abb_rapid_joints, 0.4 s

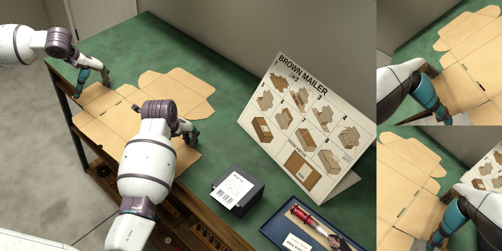R joints 62 38 -43 96 40 -82 33, 761 -223 874, -19 -2 -98, 98 6 -19, 119, tips 21 -14 152, 30 130 154, 6 130 154. L joints 70 47 -58 101 44 -78 50, 734 235 874, -20 0 -98, -98 -6 20, 119, tips 22 14 152, 30 -130 154, 6 -129 155. Torso joints 501. Base. Camera 243 -848 1866, 46 50 -73, 73 -69 -1
T_ROB_R: MoveAbsJ [61.6,38.2,-42.7,95.8,39.6,-81.8,33.0], vmax, fine, tool0;
T_ROB_R: g_MoveTo 119.0;
T_ROB_R: Set_thumb [21.4,-13.8,151.8];
T_ROB_R: Set_index [29.9,129.6,153.6];
T_ROB_R: Set_middle [6.0,130.0,154.5];
T_ROB_L: MoveAbsJ [69.6,46.9,-58.3,100.6,44.3,-77.9,49.8], vmax, fine, tool0;
T_ROB_L: g_MoveTo 119.0;
T_ROB_L: Set_thumb [21.5,13.8,151.9];
T_ROB_L: Set_index [29.9,-129.7,153.6];
T_ROB_L: Set_middle [6.1,-128.7,155.1];
Set_torso [500.8];
Set_base [0.0,0.0,0.0];

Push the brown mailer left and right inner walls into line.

T_ROB_R: MoveAbsJ [59.1,39.5,-42.0,100.5,38.2,-84.7,38.6], vmax, fine, tool0;
T_ROB_R: Set_thumb [21.2,-13.5,151.9];
T_ROB_R: Set_index [30.0,129.5,153.6];
T_ROB_R: Set_middle [5.8,128.6,154.9];
T_ROB_L: MoveAbsJ [69.6,47.5,-58.2,100.1,46.4,-76.1,45.5], vmax, fine, tool0;
T_ROB_L: Set_thumb [21.5,13.6,151.9];
T_ROB_L: Set_index [29.9,-129.6,153.6];
T_ROB_L: Set_middle [5.1,-130.2,154.9];
Set_base [0.1,0.0,0.0];
